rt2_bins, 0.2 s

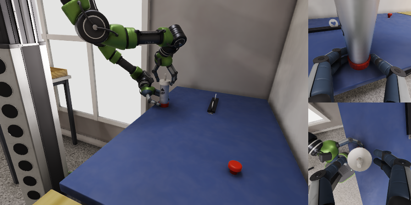R 527 98 142, 15 22 -96, 85 -53 1, 66, tips 0 -42 145, 12 41 146, -12 41 147. L 521 102 21, 71 -62 -34, -68 -72 -10, 47, tips 0 32 145, 12 -32 146, -12 -34 147. Base. Camera 439 -789 366, 4 93 -37, 100 -3 4

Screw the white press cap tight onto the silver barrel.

0 128 128 127 128 129 159 144 128 129 128 128 127 128 128 127 128 128 129 128 128 128 116 189 128 128 128 128 128 128 128 128 128 128 128 128
